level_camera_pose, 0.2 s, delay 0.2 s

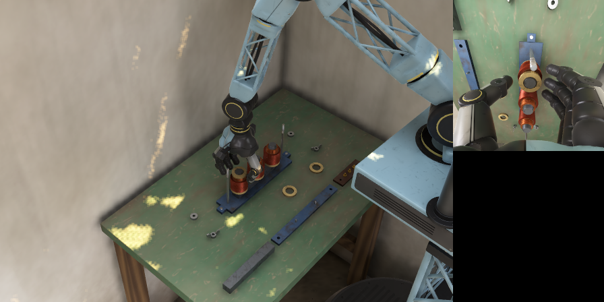R 31 1345 1283, 0 100 0, -74 1 68, 63, tips 0 -44 176, 30 42 178, 0 42 178, -30 41 178. Camera 2269, -1 70 71, 100 1 0
R508836571500600500426501568063t500500500i500500500m500500500r500500500

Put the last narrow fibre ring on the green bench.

R508836571500600500426500568061t500502500i500498500m500498500r500498500
